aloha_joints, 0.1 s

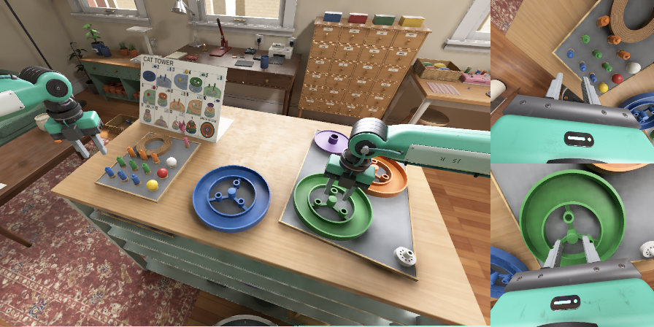R joints 98 59 -107 120 -92 78 -93, 492 -271 72, 1 1 -100, -44 -90 -1, 42. L joints 108 65 -110 93 97 -87 44, 592 462 147, -1 1 -100, 31 -95 -1, 39. Torso joints 626. Base. Camera 136 1 559, 70 0 -71, 0 -100 0
[1.892, 1.134, -1.921, 1.619, 1.696, -1.512, 0.768, 0.35, 1.713, 1.023, -1.871, 2.097, -1.603, 1.367, -1.622, 0.38, 0.626, 0.000, 0.000, 0.000]

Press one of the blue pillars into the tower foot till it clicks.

[1.840, 1.121, -1.952, 1.558, 1.677, -1.435, 0.743, 0.35, 1.716, 1.023, -1.870, 2.097, -1.598, 1.370, -1.622, 0.38, 0.626, 0.000, 0.000, 0.000]
